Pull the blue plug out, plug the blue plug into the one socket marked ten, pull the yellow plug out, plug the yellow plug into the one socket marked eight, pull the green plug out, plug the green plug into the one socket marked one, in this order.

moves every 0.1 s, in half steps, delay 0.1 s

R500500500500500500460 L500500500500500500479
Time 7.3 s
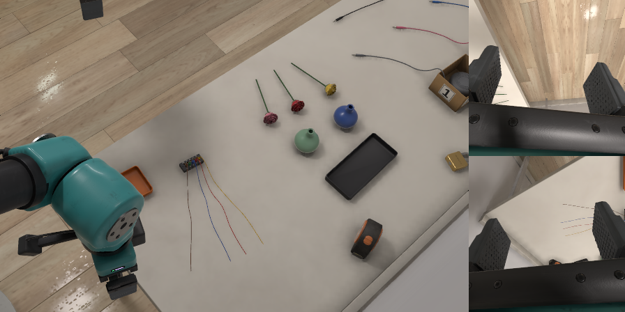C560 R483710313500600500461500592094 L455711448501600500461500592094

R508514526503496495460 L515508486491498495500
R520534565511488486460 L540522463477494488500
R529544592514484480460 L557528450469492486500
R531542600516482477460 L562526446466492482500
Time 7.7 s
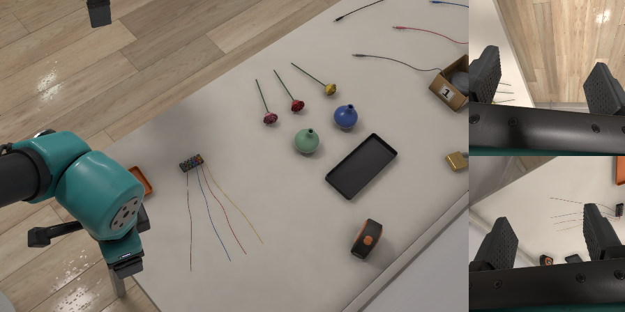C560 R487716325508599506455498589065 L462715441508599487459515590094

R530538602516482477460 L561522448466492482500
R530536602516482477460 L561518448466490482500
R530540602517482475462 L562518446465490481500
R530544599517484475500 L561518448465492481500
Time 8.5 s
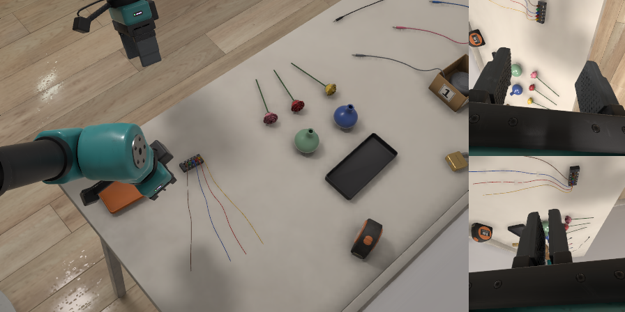C560 R498733362532590529435498576009 L487723420534578447459563566073

R516536544509492489500 L560532450465492481500
R514536539508492491500 L560540450465490481500
R513538538508492491500 L559548451466490482500
R513540538508494491500 L559556451466492482500
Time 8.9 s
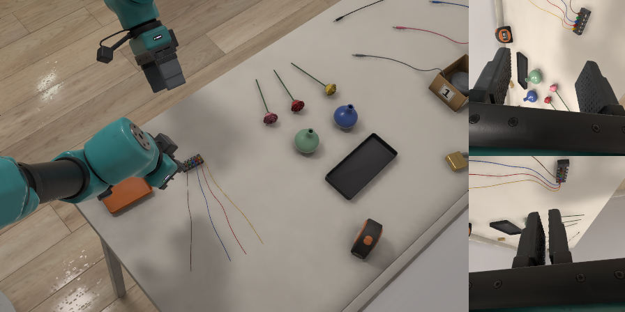C560 R501743373537585537430499571009 L502732408548554431466584542073

R511538532507494492500 L553556457468492483500
R510532527506494494500 L542550469475492487500
R506522517 L528534480483496493500
R503510506 L512516491491498495500
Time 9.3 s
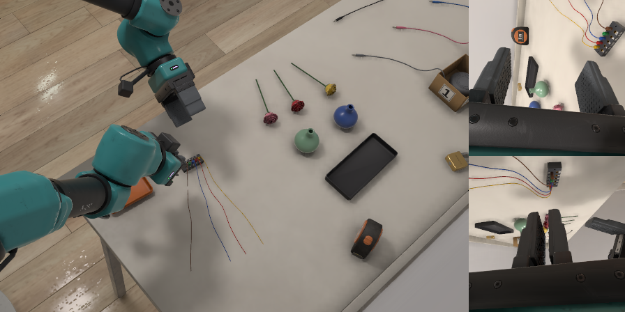C560 R502750379539582541428500569009 L510742401555538425471592526073

hold
R502500501501500498500
hold
R500500500
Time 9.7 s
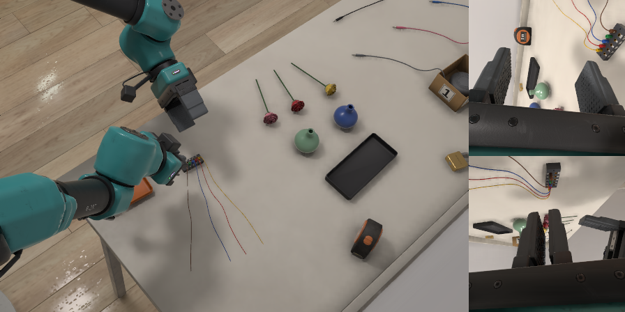C560 R502750379540582541428500569009 L511743400556535425473593523073

hold
R506502510 L495498504
R515512534503500499500 L489492514
R521520552 L483488525
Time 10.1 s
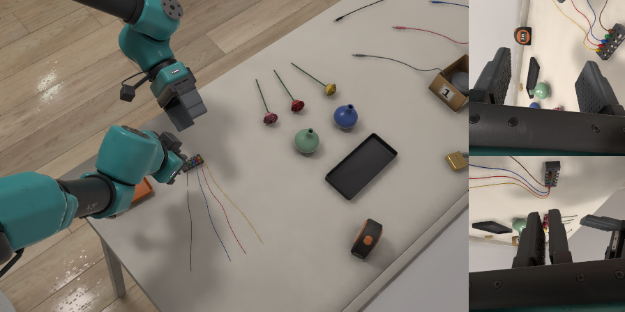C560 R503751381540582542428500569009 L510743401556535425473593523073

R525520556502500497500 L482488527
R525522556502500497500 L482488527
R523530555504500498500 L480488525
R521532554504500498500 L480488525
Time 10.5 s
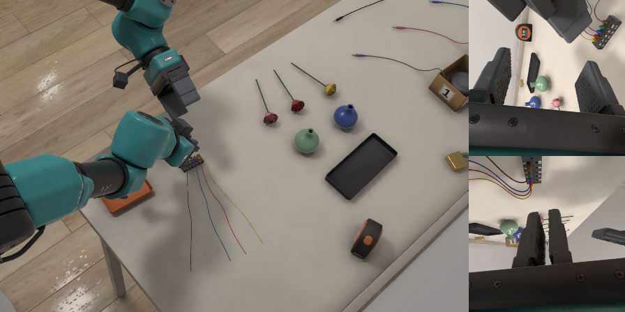C560 R508756393541580543427500569009 L506740406556535425473593523073

R523534555 L480488525
R519536546502500497500 L485492521
R515540523 L494494510
R510540503
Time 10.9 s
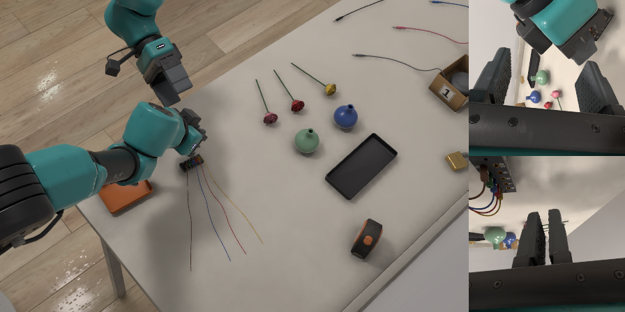C560 R513765404542579545427500569009 L503738411556535425473593523073

R506530497
R507518492
R510508487
R512502484
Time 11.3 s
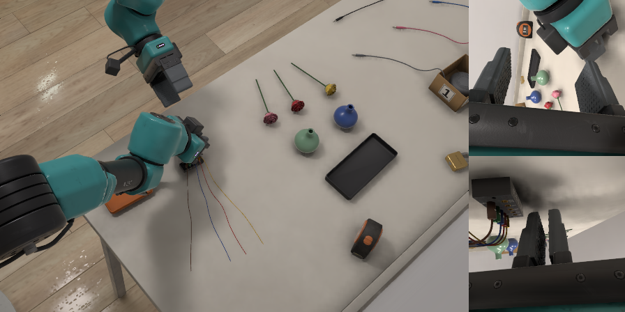C560 R515770402543579545427500569009 L503738411556535425473593523073

R512500484
R507500488
R500498496
R495488501 L502502497
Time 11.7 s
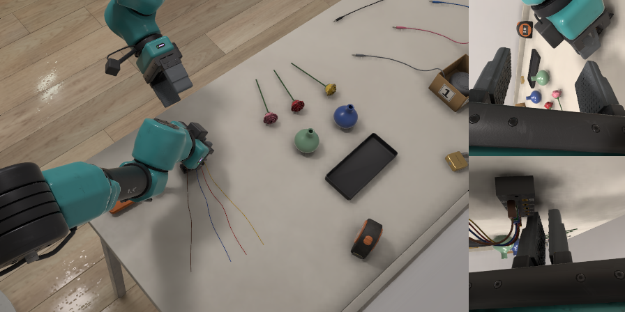C560 R516770400543579545428500569009 L503738411556535425473593523073

R493468500 L507506488
R488458486 L516510477
R473466459 L524516468
R462474438 L530520462
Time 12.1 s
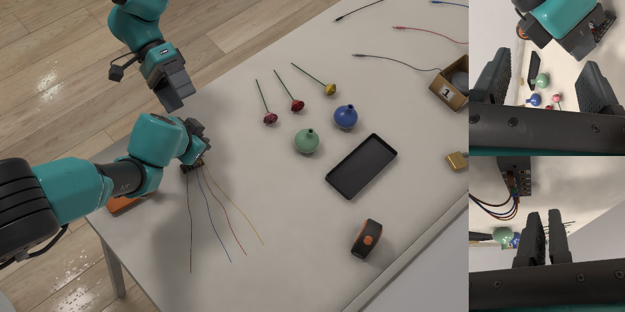C560 R514763397543578545427500569009 L505739407556535425473593523073

R460476434 L531520460
R467480446 L525514466
R484492472 L512508484
hold
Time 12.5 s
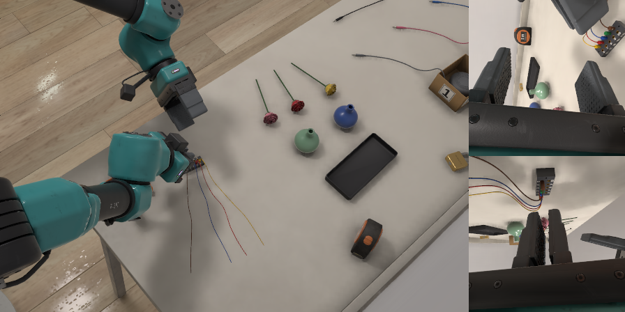C560 R506758385543578545428500569009 L511743400556535425473593523073

hold
R500500500
R504502505 L505506496498502496500
R517506515 L514520488491506483500
R524510521501498498500 L520534482486508476500
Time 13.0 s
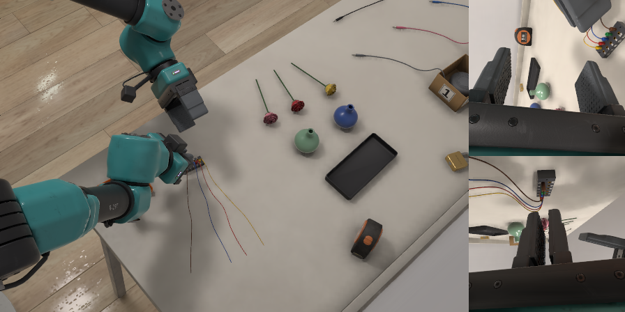C560 R506758385543579545428500569009 L512743400556534424474594523073

R526510522504498498500 L523536481485508475500
R524506519504498498500 L522534483486508476500
R519506516 L517530487489506479500
R513506513501498498500 L511524490492504486500
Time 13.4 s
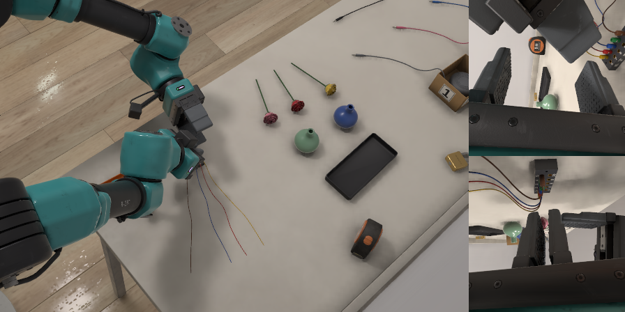C560 R512761390543577547426500568009 L517752395555514418495599514073

R507506509 L506518494495502492500
R503506502 L502512497498500496500
L500504500
hold
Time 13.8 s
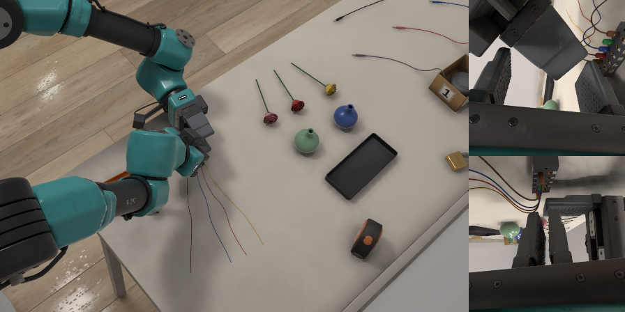C560 R514762392543577547426500567009 L518755394555509417500599511073

hold
R502500501501502498500 L500508500
R502504501 L500516500
R503508499 L499518502
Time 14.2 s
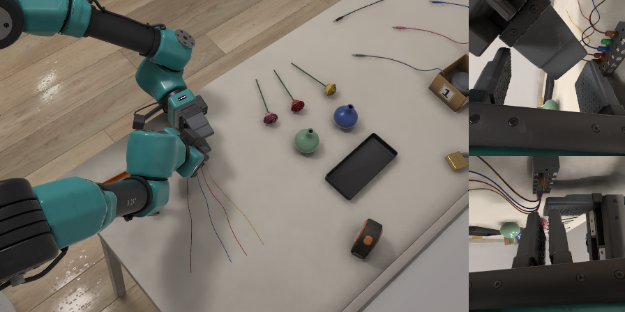C560 R514762392544577547426500568009 L518756394555509417501599511073

R501510498 L497516501
R498512499 L497516501
R498514499 L496522500
R501514498 L496522500
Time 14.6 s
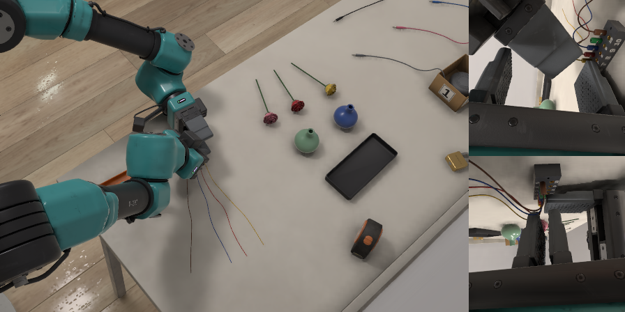C560 R514764391544576547427500568009 L518758394555508417501599510071

R500512500
R500510500
hold
hold
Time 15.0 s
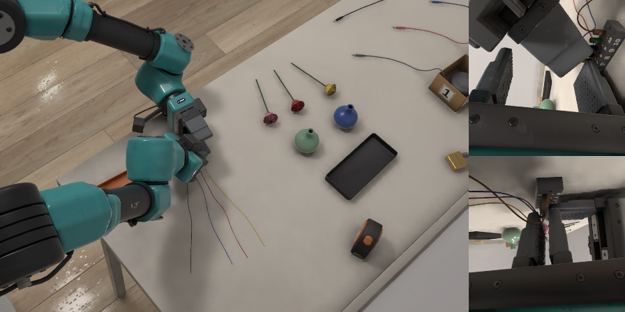C560 R514766391544576547427500568009 L518758394555507417502600509070

hold
R501502503
hold
hold
hold
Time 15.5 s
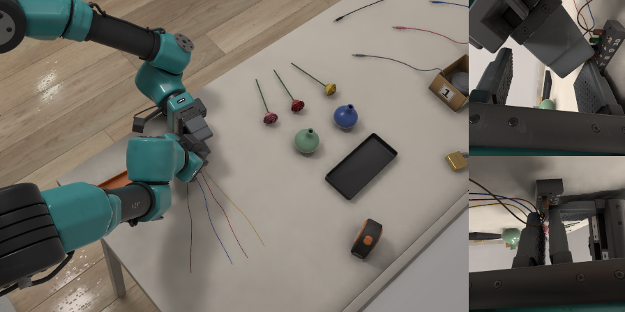C560 R514767391544576547427500568009 L518758394555506417502600509070

R500502500499500502491
hold
hold
hold
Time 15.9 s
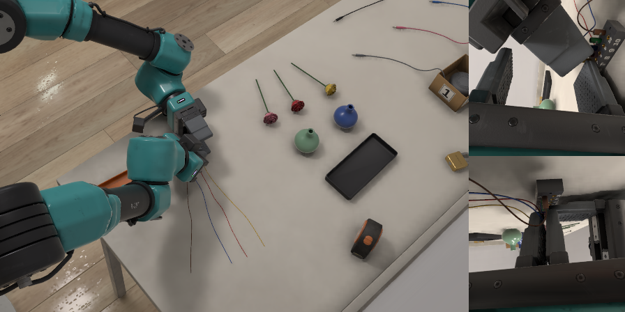C560 R514767391544577547427500568004 L518758394555506417502600509070

hold
hold
R501498503
R501494503
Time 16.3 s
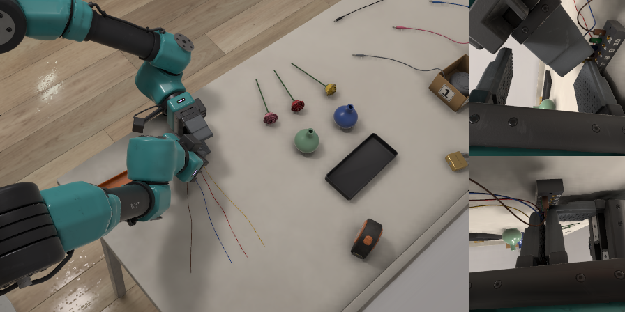C560 R514767391544577547427500568004 L518758394555506417502600509070

R501490503
R500486500
R500484500
R500486500
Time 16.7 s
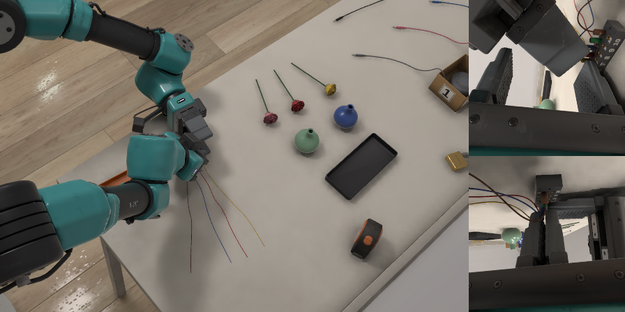C560 R514765391543577547427500568004 L518758394555506417502600509070

hold
hold
R500500500
hold
